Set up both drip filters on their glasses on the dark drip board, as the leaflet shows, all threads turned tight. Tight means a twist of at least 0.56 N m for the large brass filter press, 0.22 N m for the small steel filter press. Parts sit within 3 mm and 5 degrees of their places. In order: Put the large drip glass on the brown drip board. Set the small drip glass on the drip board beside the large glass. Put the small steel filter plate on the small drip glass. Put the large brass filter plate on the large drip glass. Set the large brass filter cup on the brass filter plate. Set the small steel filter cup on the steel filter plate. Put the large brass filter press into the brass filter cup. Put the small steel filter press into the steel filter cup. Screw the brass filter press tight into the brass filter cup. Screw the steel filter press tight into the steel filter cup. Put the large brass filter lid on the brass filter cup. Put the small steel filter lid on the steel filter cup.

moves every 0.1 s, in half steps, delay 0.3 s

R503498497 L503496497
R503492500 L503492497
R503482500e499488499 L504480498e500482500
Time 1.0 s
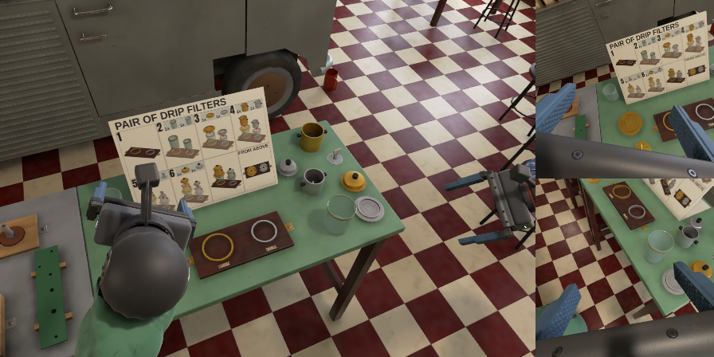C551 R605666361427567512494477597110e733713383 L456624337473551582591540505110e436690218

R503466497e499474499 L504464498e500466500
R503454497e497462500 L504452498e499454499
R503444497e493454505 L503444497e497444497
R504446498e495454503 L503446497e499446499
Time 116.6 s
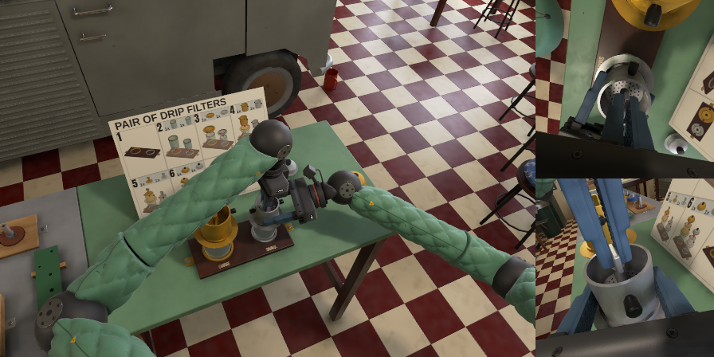C551 R505707388405526480480500598060e670724351 L508697388500600500458500591005e421677304

L501496499500606500500
L503496497500614500500
L504496498501614501500
L504496498500612500500
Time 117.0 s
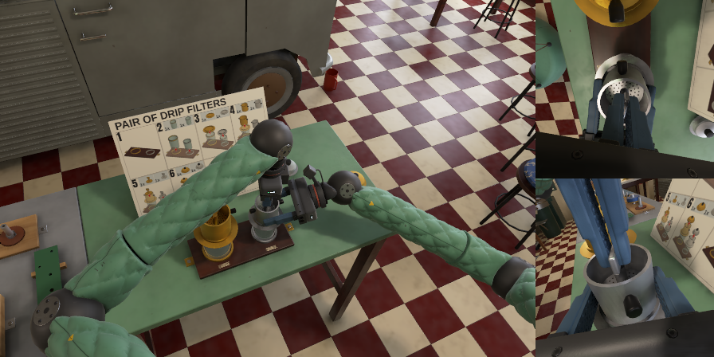C551 R505707387405526480480500598060e670724351 L508697388500600500500500600005e420675304

L503496497499612501500
L503496497499614501500
L503496497499612501500e497480506
L501496496500610500500
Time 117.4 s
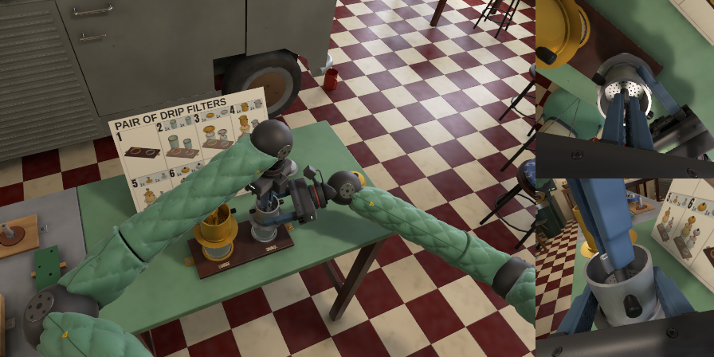C551 R505707387405526480480500598060e670724351 L508697388500600500574500567005e419671304

L500496497500612500500
L500496497499612501500
L501496499499612501500
L501496499499612501500
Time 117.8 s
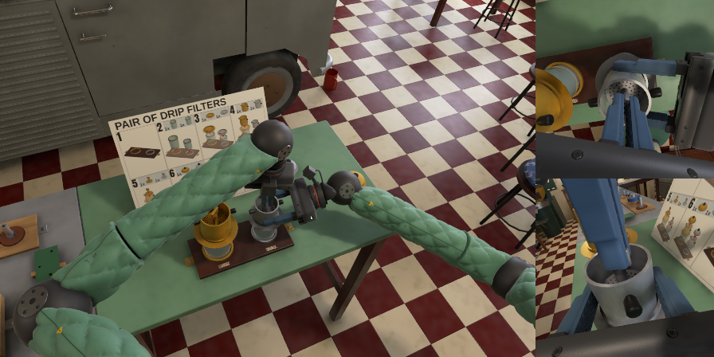C551 R505707387405526480479500598060e670724351 L508697388500600501599500489005e417666304

L500496497500614503500
L500496497500614503500
L500496497499612501500
L499496499499612501500
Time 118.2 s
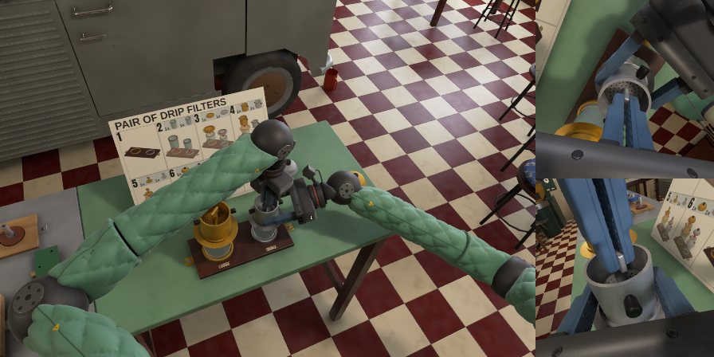C551 R505707387405526480480500598060e670724351 L508697388500600500559500419005e417663304

L499496499500612503500
L499496499500610503500
L499496499500612503500
L500496500500612503500e502486507
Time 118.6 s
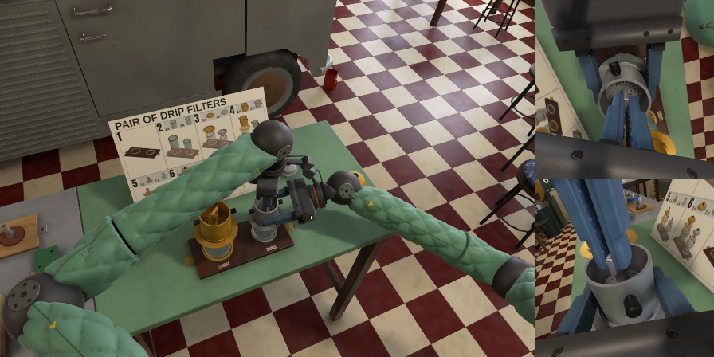C551 R505707387405526480480500598060e670724351 L508697388501600500479500402005e416660304

L500496500501614501500
L499496501501612501500
L500496500501612501500
L500496500501612501500
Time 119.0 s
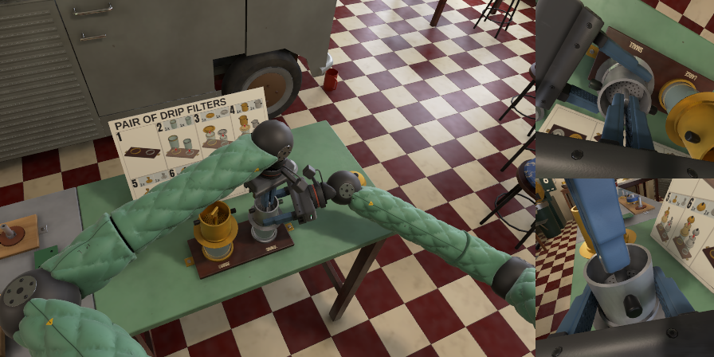C551 R505707388405525481480500598060e670724351 L508697388500600500413500450005e415657304

L500496500501612501500
L500496500501604501500
L501496501501566501500
hold
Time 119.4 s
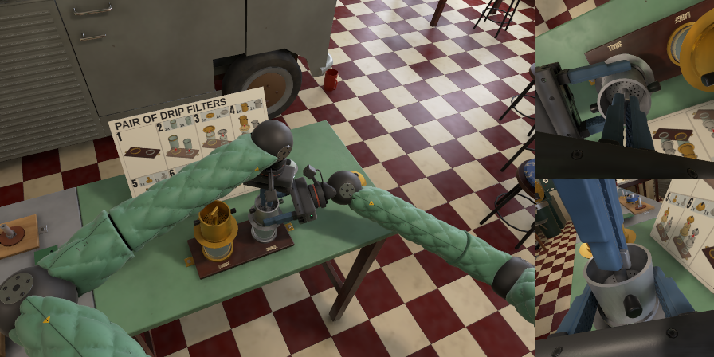C551 R505707388405526481480500598060e670724351 L508697388500600500405500531005e415655304

hold
hold
L501496499501500501528
hold
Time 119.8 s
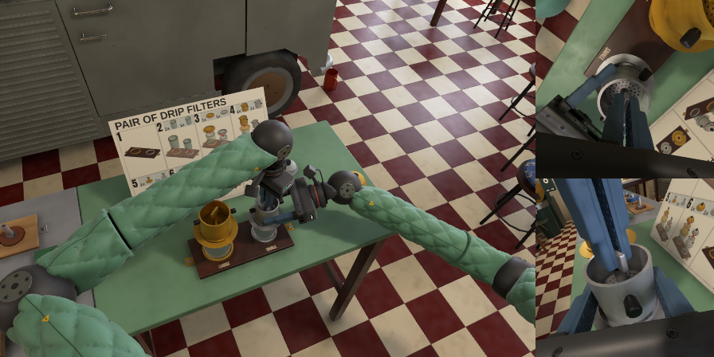C551 R505707388405526481480500598060e670724351 L508697388500600500425500566005e415653304

hold
L503496500
hold
hold
L501496499500474500500
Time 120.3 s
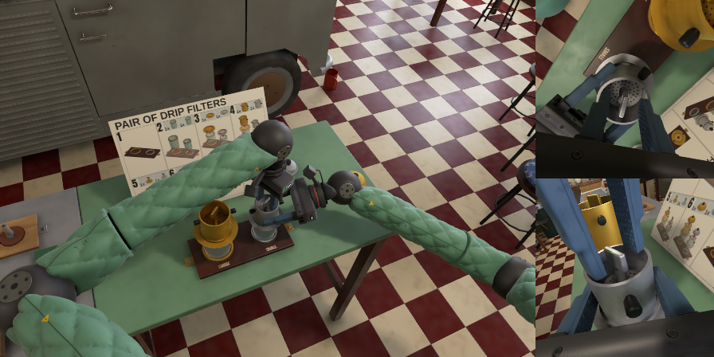C551 R505707387405526480480500598060e670724351 L508697388500600500425500566033e414653304

L501496499500430500500
L503498497500400500500e508506509
L503498497500388500500
L501496499500388500500
L503496500500390500500
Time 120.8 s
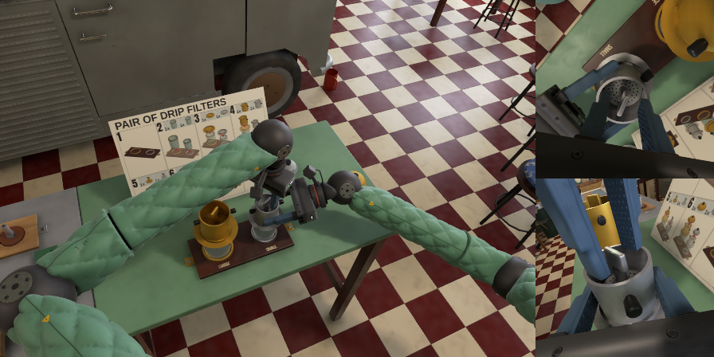C551 R505707387405526480480500598060e670724351 L508697388500600500411500546033e415654304

L504496498501390501500
L503496497501388501500
L503498497500388500500
L501498499500388500500
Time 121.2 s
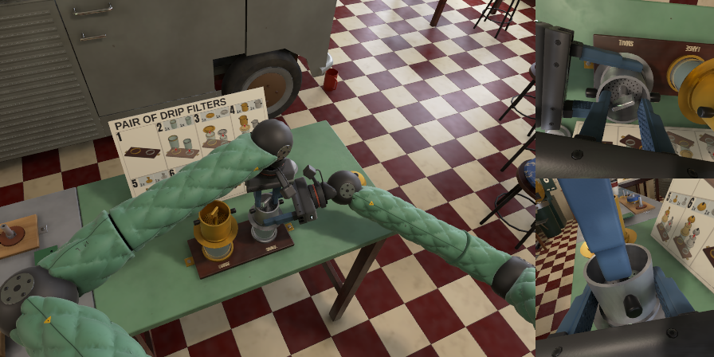C551 R505707387405526480480500598060e670724351 L508697388500600500406500465033e415655304

L503496500501390501500
L504496498501388501500
L504498498503388500500
L501498499501388499500
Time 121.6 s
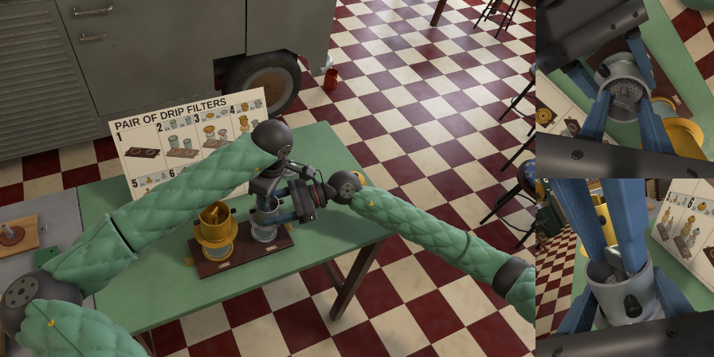C551 R505707387405526480480500598060e670724351 L508697388500600499463499407033e416658304

L501496499500388500500
L503496497500388500500
L504498498501388501500
L504498498501388501500e509514505
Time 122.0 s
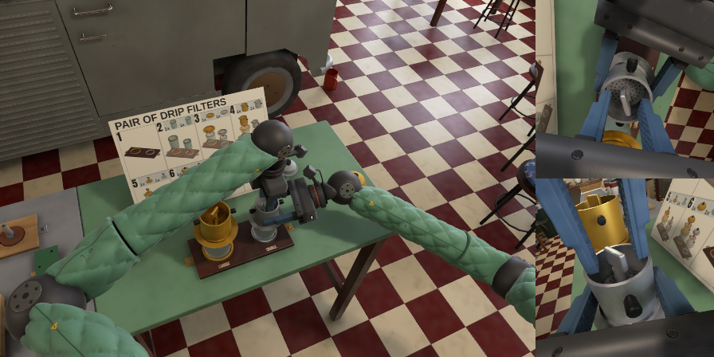C551 R505707387405526480480500598060e670724351 L508697388500600500544500410033e416662304

L503496500500390500500
L501496499500388500500
L503498497500390500500
L503496497501388501500
